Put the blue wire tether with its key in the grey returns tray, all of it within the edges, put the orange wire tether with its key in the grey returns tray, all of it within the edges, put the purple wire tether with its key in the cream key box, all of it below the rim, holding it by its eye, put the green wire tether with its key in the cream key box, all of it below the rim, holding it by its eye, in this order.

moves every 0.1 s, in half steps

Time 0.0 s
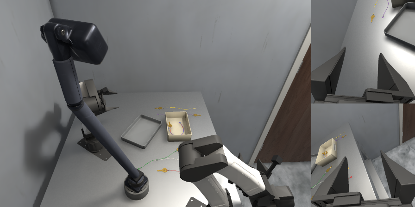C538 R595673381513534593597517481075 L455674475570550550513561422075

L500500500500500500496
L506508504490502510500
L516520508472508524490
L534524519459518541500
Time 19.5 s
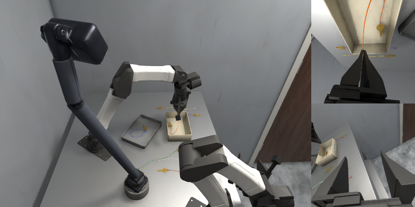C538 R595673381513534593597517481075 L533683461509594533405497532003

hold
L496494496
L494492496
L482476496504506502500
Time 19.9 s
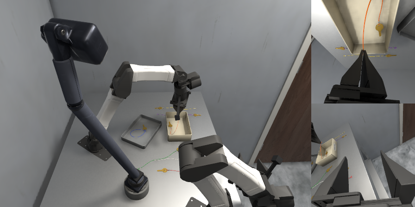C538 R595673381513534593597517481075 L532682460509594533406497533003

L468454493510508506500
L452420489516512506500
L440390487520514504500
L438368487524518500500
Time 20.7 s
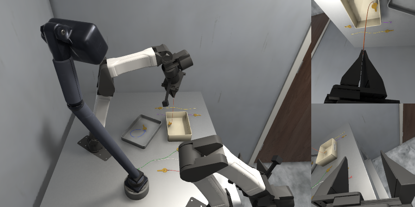C538 R595673381513534593597517481075 L524649456525585547411501546003

L476354492524528474500
L472362488519530468500
L462372481515532464500
L441396469507532468500
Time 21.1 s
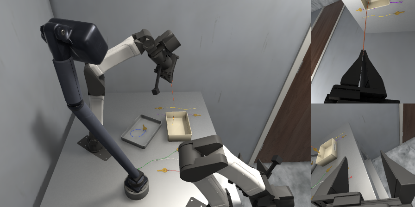C538 R595673381513534593597517480075 L518628455544574550418511556003

L425420455503534470500
L407454448498532478500
L393480444494530488500
L385502442492528496500
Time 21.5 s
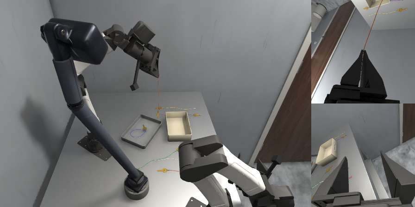C538 R595673381513534593597517481075 L503620448558569543427520566003

L381518440488526502500
L381538442486524512500
L387558446486522522500
L415582459485520534500
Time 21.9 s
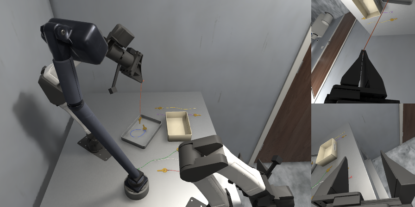C538 R595673381513534593597517480075 L486624442560572535433521571003

L442600475485518542500
L476608500489518544500
L504604524493518540500
L533588557501520532500
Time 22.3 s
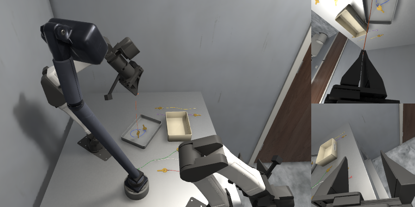C538 R595673381513534593597517481075 L481641442542586527433510574003

L559574585508522522500
L568576597512522510500
L566590595514524502500
L553608579512522496500
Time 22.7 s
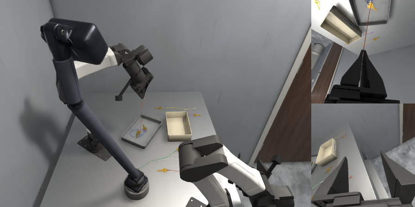C538 R595673381513534593597517481075 L488654454534590526437502578003

L543620565510522490500
L537626543
L534628523
L532624501510506486500
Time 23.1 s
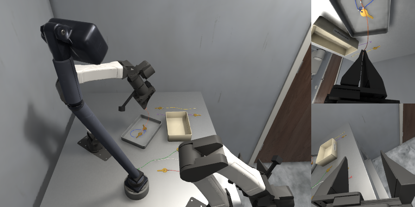C538 R595673381513534593597517481075 L489675458534591523442501582003

L528620484510498488500
L524612474508496490500
L518602472506494492500
L508584476504496496500
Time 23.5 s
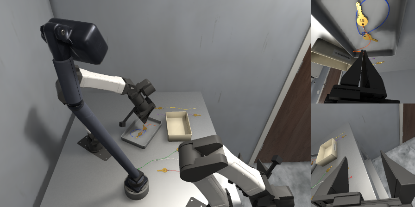C538 R595673381513534593597517481075 L489692452534591523444500583003

L502564484502496498500
L502538494502496498500
hold
hold
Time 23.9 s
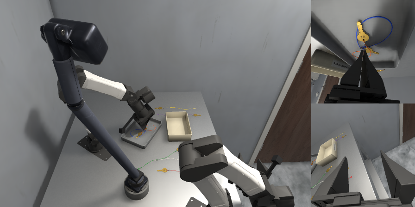C538 R595673381513534593597517480075 L488700449533592523444500583003

hold
L506500504502498498500
hold
L502502502500498500516
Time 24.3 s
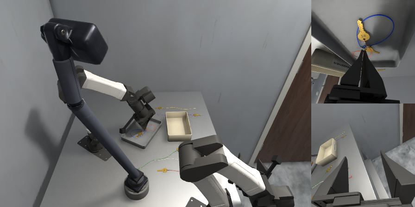C538 R595673381513534593597517481075 L488700450533591523444500583003

hold
hold
hold
L502496502500500498500
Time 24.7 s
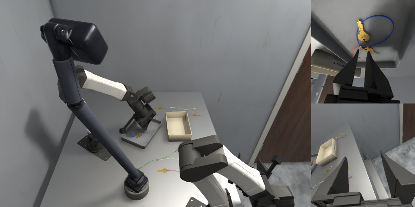C538 R595673381513534593597517481075 L488701450533591523443500582019

L496478500498508502500
L494458502496516504500
L512440524494530502500
L531438551494544500500
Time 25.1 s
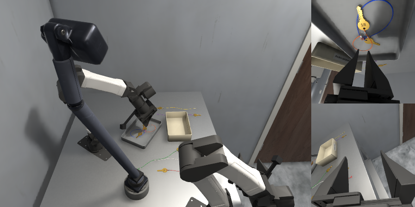C538 R595673381513534593597517481075 L490694453535591522447501585019

L551452579498554496500
L566470597504560490500
L568494603506562486500
L566514603506562484500
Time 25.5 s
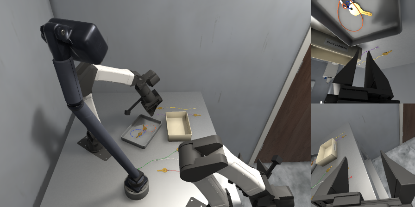C538 R595673381513534593597517481075 L498690467541590514466501594019

L564530603506556484500
L560540597504550486500
L551540581
L537534563502524492500
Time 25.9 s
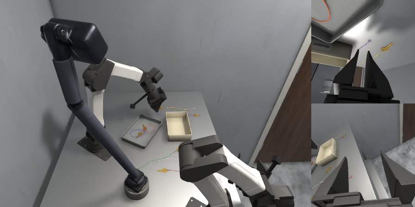C538 R595673381513534593597517481075 L506696481547588506484502599019

L523522538
hold
hold
L508500504
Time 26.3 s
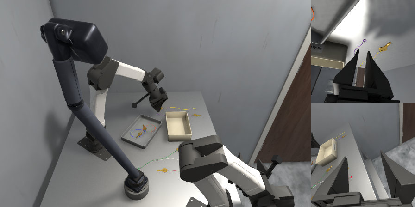C538 R595673381513534593597517481075 L507698484548588504488502599019

L508502504
L510510506502502498500
L514520508504500498500
L514530508504498498500
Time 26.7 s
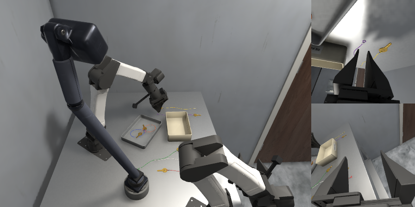C538 R595673381513534593597517481075 L508700484548588504488502599019

L512534506504496500500
L508532506
L506524506502496500500
L504516506
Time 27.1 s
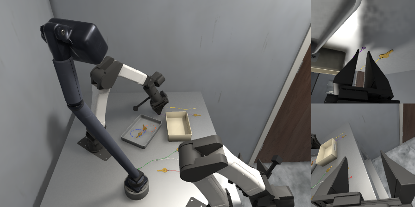C538 R595673381513534593597517481075 L509704484547588504488502599019

L502510504
hold
hold
L502504502500498500481
hold
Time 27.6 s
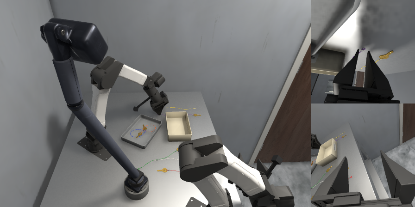C538 R595673381513534593597517481075 L509705484548588504488502599015

hold
L500504502
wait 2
L488486496498498506500
L484466490494496510500
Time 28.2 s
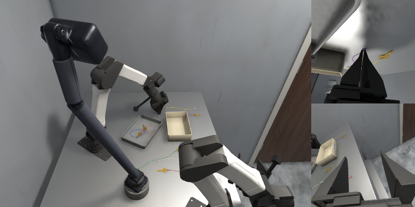C538 R595673381513534593597517481075 L509704484548588505487502599003

L500440486492488514500
L526422482492480514500
L554416483494476512500
L570424487494474510500
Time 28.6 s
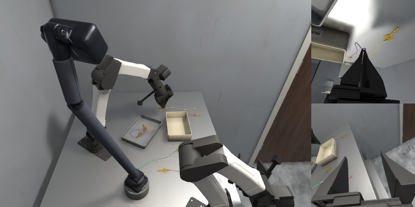C538 R595673381513534593597517481075 L516692484546588507483501599003

L566440493496480506500
L556456497498486504500
L530476497498490504500
L510492496
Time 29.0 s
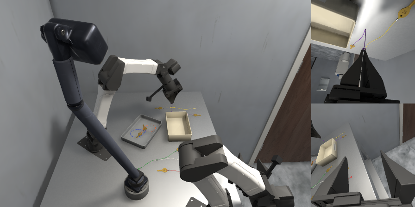C538 R595673381513534593597517481075 L526684484547588510478501598003

hold
hold
L494504498
hold
hold
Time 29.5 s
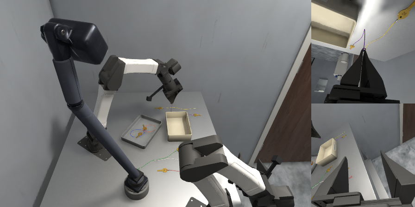C538 R595673381513534593597517481075 L526684484546588510477501597003

L514486494498496498500
L532470491498494496500
L560444491498494490500
L584424491500492486500
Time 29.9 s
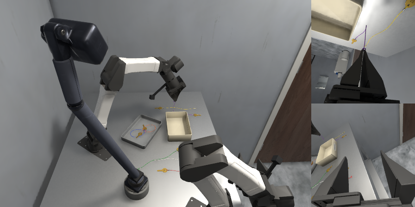C538 R595673381513534593597517481075 L531680484548587511476501597003

L596412494500492482500
L598406494502492480500
L592398492502494476500
L580388491502496472500
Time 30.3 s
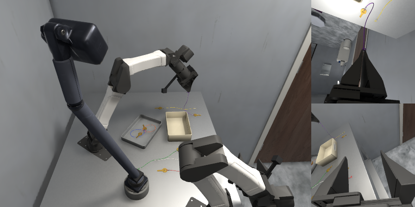C538 R595673381513534593597517481075 L548664484560579514476501597003

L558370493507496464500
L534356493509496460500
L502354486509494464500
L474358478510492472500
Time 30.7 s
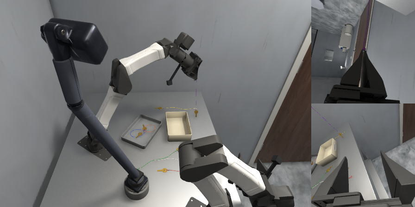C538 R595673381513534593597517480075 L554641483574564520474500597003

L443382463510490488500
L415418447508488508500
L395464432502488528500
L389496426497488542500
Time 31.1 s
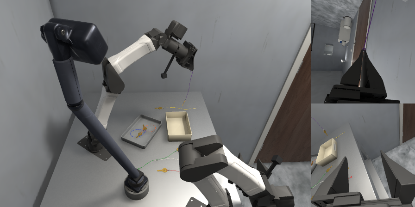C538 R595673381513534593597517481075 L546626476575561525472495596003

L393528426489492548500
L403554430481496550500
L429584443473498548500
L459600453469498539500
